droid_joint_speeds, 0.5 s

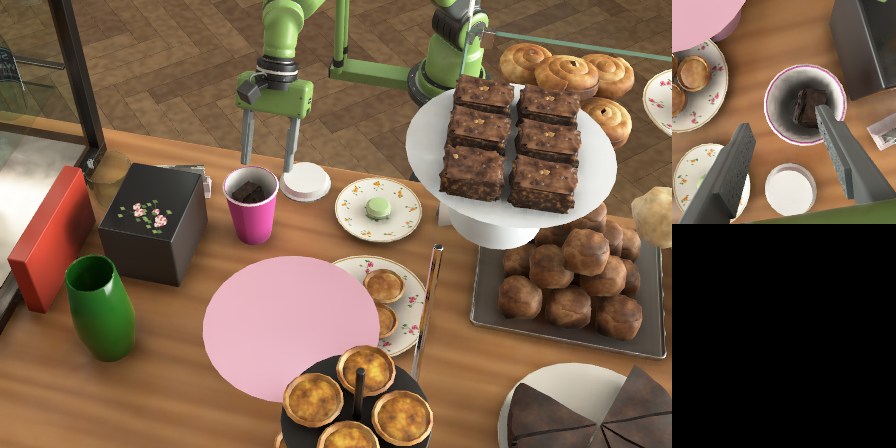R joints 40 22 100 17 45 109, 412 -255 148, 48 -1 -88, -2 -100 0, 58. Camera 1327 29 1094, -65 -12 -75, -21 98 3

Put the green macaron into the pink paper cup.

[0.14, -0.16, 0.63, 1.04, 0.06, -1.64, 0.44]
